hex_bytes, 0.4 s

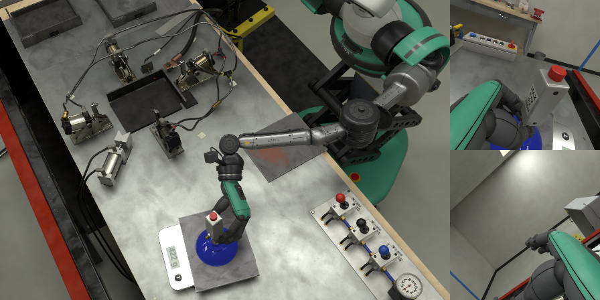R -6 762 1002, -4 12 -99, -98 -20 2, 96, tips 15 -12 123, 21 106 124, 4 106 125, -13 107 122, -28 104 102. L -52 1109 471, -54 60 -59, -75 -1 67, 9, tips 14 -33 124, 17 -53 125, 3 -60 125, -13 -54 121, -28 -54 110. Camera 1200, -2 84 54, 100 3 0

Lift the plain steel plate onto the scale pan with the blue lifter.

8007FF8008008008000008008008008008008008008008008008008008008008007DE7FC81780C7EE807FFF800800800800800800800800800800800800800800800
